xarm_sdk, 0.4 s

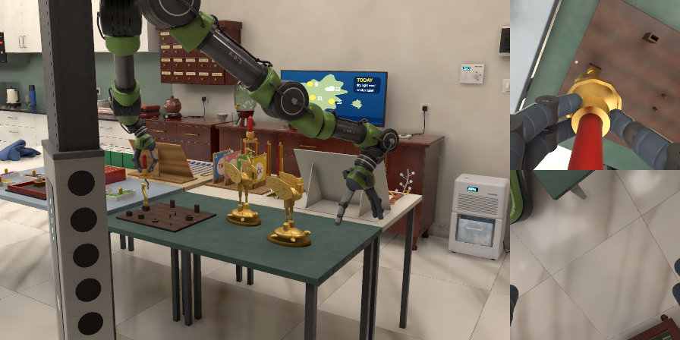R 630 -258 932, 0 0 -100, 100 0 0, 126, tips 0 -75 146, 12 74 147, -12 74 147. L 288 745 918, -1 1 -100, 77 -64 -2, 19, tips 0 17 145, 12 -19 146, -12 -19 147. Base. Camera -312 -1371 1377, 46 86 -21, 88 -47 1
right.set_servo_cartesian([629.6, -258.0, 931.6, -179.8, 0.1, 90.0])
right.set_gripper_position(850)
right.move_thumb(0.0, -74.8, 145.6)
right.move_index(11.5, 73.6, 146.7)
right.move_middle(-11.5, 73.6, 146.7)
left.set_servo_cartesian([287.7, 745.4, 918.5, -179.0, 0.0, 50.0])
left.set_gripper_position(131)
left.move_thumb(0.0, 17.4, 144.9)
left.move_index(11.5, -18.9, 146.5)
left.move_middle(-11.5, -19.4, 146.6)
base.move(0.0, 0.0, 0.0)

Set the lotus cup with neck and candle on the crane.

right.set_servo_cartesian([629.2, -258.4, 931.7, -179.9, 0.0, 90.0])
left.set_servo_cartesian([315.9, 707.0, 979.8, -178.6, -0.4, 51.0])
left.set_gripper_position(30)
left.move_thumb(0.0, -6.6, 133.9)
left.move_index(11.5, 0.1, 138.4)
left.move_middle(-11.5, 1.6, 138.5)
